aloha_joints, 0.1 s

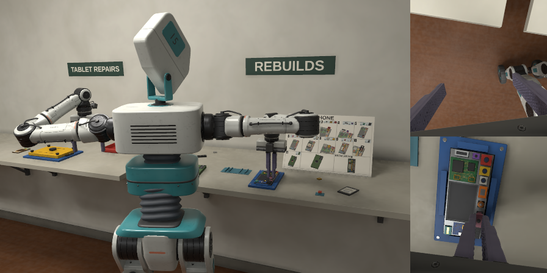R joints 78 103 -84 127 -92 83 41, 283 -445 46, 1 0 -100, -30 -95 0, 11. L joints 135 98 -107 129 104 -115 36, 269 410 179, 0 0 -100, 0 -100 0, 128. Torso joints 384. Base. Camera -1264 -326 616, 96 11 -24, 11 -99 -4
[2.356, 1.708, -1.866, 2.258, 1.816, -2.004, 0.620, 1.00, 1.354, 1.800, -1.473, 2.214, -1.604, 1.443, 0.722, 0.09, 0.384, 0.000, 0.000, 0.000]

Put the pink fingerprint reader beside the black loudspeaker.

[2.356, 1.708, -1.866, 2.258, 1.816, -2.005, 0.620, 1.00, 1.350, 1.796, -1.476, 2.210, -1.605, 1.441, 0.724, 0.06, 0.384, 0.000, 0.000, 0.000]
